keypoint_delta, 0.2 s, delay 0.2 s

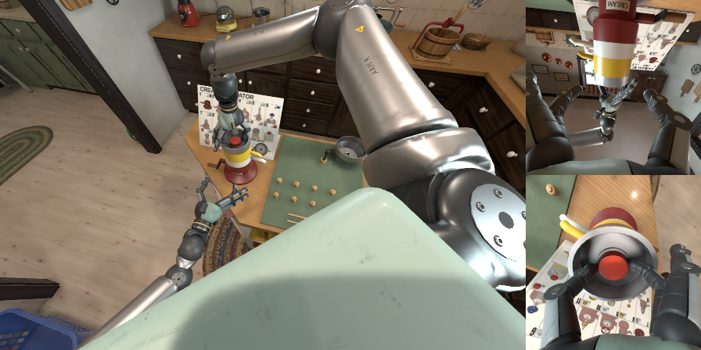R -111 519 499, 0 100 0, -94 0 -34, 46, tips 0 -34 145, 23 85 142, 0 30 146, -23 82 143. L -158 572 323, 25 0 97, -97 1 25, 93, tips 0 56 145, 23 -102 129, 0 -54 146, -23 -103 129. Base. Head -29 57. Camera 741, 0 84 54, 100 0 0

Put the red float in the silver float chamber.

R499475500505501501496501498t500499500i500503498m500502500r500504498 L500500500504500499495500501t500500500i500500500m500499500r500500500 B500500500
